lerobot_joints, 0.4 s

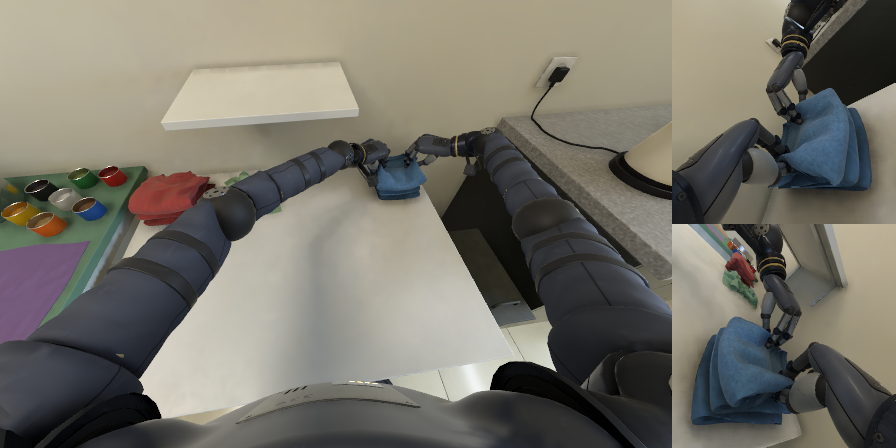R joints 64 32 -45 31 116 -69 -94, 719 -293 69, 32 33 -89, 32 85 43, 2, tips 16 36 125, 22 53 126, 8 52 127, -12 48 122, -28 49 109. L joints 73 -7 -84 40 80 -19 -19, 709 -189 70, 37 -26 -89, -45 79 -42, 0, tips 15 -40 125, 21 -55 127, 5 -54 126, -13 -48 122, -27 -49 109. Torso joints 628. Base. Camera 124 -5 551, 60 -4 -80, -7 -100 0
{"right_j1.pos": 64.2, "right_j2.pos": 32.3, "right_j3.pos": -45.3, "right_j4.pos": 31.1, "right_j5.pos": 116.2, "right_j6.pos": -68.8, "right_j7.pos": -94.3, "right_grip.pos": 2, "right_thumb_x.pos": 16.4, "right_thumb_y.pos": 35.7, "right_thumb_z.pos": 125.1, "right_index_x.pos": 21.8, "right_index_y.pos": 52.8, "right_index_z.pos": 126.4, "right_middle_x.pos": 7.9, "right_middle_y.pos": 52.2, "right_middle_z.pos": 127.3, "right_ring_x.pos": -12.4, "right_ring_y.pos": 48.1, "right_ring_z.pos": 122.0, "right_little_x.pos": -28.1, "right_little_y.pos": 49.2, "right_little_z.pos": 109.5, "left_j1.pos": 72.6, "left_j2.pos": -6.9, "left_j3.pos": -84.4, "left_j4.pos": 40.3, "left_j5.pos": 80.5, "left_j6.pos": -19.2, "left_j7.pos": -19.5, "left_grip.pos": 0, "left_thumb_x.pos": 14.7, "left_thumb_y.pos": -39.9, "left_thumb_z.pos": 124.9, "left_index_x.pos": 21.0, "left_index_y.pos": -54.7, "left_index_z.pos": 126.6, "left_middle_x.pos": 4.9, "left_middle_y.pos": -53.7, "left_middle_z.pos": 125.7, "left_ring_x.pos": -12.8, "left_ring_y.pos": -47.7, "left_ring_z.pos": 122.0, "left_little_x.pos": -27.1, "left_little_y.pos": -49.3, "left_little_z.pos": 109.4, "t1.pos": 627.5, "forward.pos": 0.0, "left.pos": 0.0, "turn_left.pos": 0.0}

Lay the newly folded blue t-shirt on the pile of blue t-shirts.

{"right_j1.pos": 64.0, "right_j2.pos": 32.9, "right_j3.pos": -45.2, "right_j4.pos": 31.9, "right_j5.pos": 116.2, "right_j6.pos": -68.9, "right_j7.pos": -93.9, "right_grip.pos": 0, "right_thumb_x.pos": 17.4, "right_thumb_y.pos": 52.7, "right_thumb_z.pos": 117.1, "right_index_x.pos": 20.8, "right_index_y.pos": 49.8, "right_index_z.pos": 124.4, "right_middle_x.pos": 4.9, "right_middle_y.pos": 52.2, "right_middle_z.pos": 124.3, "right_ring_x.pos": -13.4, "right_ring_y.pos": 59.1, "right_ring_z.pos": 123.0, "right_little_x.pos": -29.1, "right_little_y.pos": 58.2, "right_little_z.pos": 110.5, "left_j1.pos": 72.9, "left_j2.pos": -6.1, "left_j3.pos": -84.8, "left_j4.pos": 41.6, "left_j5.pos": 79.1, "left_j6.pos": -19.3, "left_j7.pos": -17.4, "left_grip.pos": 0, "left_thumb_x.pos": 16.7, "left_thumb_y.pos": -54.9, "left_thumb_z.pos": 117.9, "left_index_x.pos": 21.0, "left_index_y.pos": -49.7, "left_index_z.pos": 123.6, "left_middle_x.pos": 3.9, "left_middle_y.pos": -55.7, "left_middle_z.pos": 123.7, "left_ring_x.pos": -13.8, "left_ring_y.pos": -58.7, "left_ring_z.pos": 123.0, "left_little_x.pos": -29.1, "left_little_y.pos": -57.3, "left_little_z.pos": 110.4, "t1.pos": 627.5, "forward.pos": 0.1, "left.pos": 0.0, "turn_left.pos": 0.0}
